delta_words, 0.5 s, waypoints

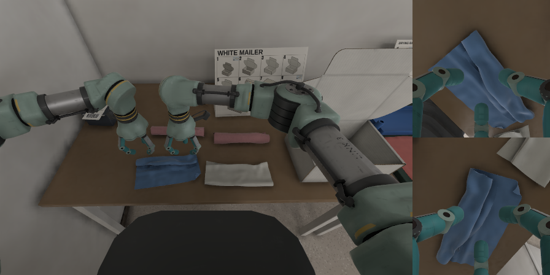R -77 516 382, 0 100 0, -1 0 -100, 45, tips 0 -31 146, 27 15 146, -27 15 146. L -228 515 383, 0 100 0, 0 0 100, 45, tips 0 31 147, 27 -15 147, -27 -15 146. Base. Head 0 50. Camera 625, 0 77 64, 100 0 0

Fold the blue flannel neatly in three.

R right 0 tipaway 0 close 1t500500500i501500500m500500500 L right 0 tipaway 0 open 16t500525502i500500500m500500500 B500500500
